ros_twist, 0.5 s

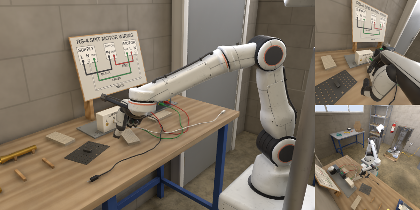R 562 346 931, 43 14 -89, 64 -75 19, 10, tips 24 44 155, 25 89 156, 9 61 105, -14 57 94, -30 55 85. Base. Camera -216 930 1407, 64 -68 -36, -73 -68 -1

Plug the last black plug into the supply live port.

twist: {linear: {x: -0.053, y: 0.088, z: -0.001}, angular: {x: 0.09, y: 0.09, z: 0.68}}
gripper: {position: 0.010}
thumb: {thumb_x: 0.000, thumb_y: 0.000, thumb_z: 0.000}
index: {index_x: 0.000, index_y: 0.000, index_z: 0.000}
middle: {middle_x: 0.000, middle_y: 0.000, middle_z: 0.000}
ring: {ring_x: 0.000, ring_y: 0.000, ring_z: 0.000}
little: {little_x: 0.000, little_y: 0.000, little_z: 0.000}
cmd_vel: {linear: {x: 0.000, y: 0.000}, angular: {z: 0.000}}
